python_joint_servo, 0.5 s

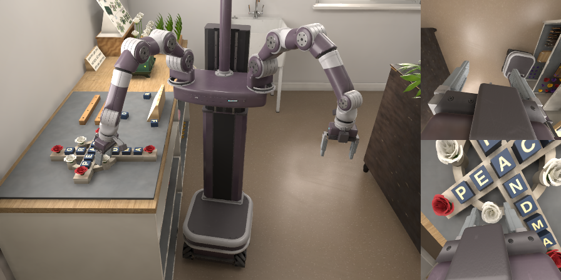R joints 22 46 28 73 -35 35 111, 465 -429 64, -8 -33 -94, -98 22 0, 56. L joints 43 34 24 76 0 46 -43, 398 503 160, 0 0 -100, 0 -100 0, 94. Torso joints 822. Base. Camera 1554 223 932, -82 -15 -55, -18 98 0
right.servo_j([0.379, 0.806, 0.492, 1.274, -0.617, 0.606, 1.930])
right.gripper.move(0.056)
left.servo_j([0.751, 0.597, 0.427, 1.323, 0.001, 0.795, -0.752])
left.gripper.move(0.094)
torso.move(0.822)
base.move(0.000, 0.000, 0.000)

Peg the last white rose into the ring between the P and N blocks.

right.servo_j([0.378, 0.709, 0.480, 1.337, -0.583, 0.642, 1.889])
left.servo_j([0.752, 0.597, 0.427, 1.324, 0.001, 0.794, -0.753])
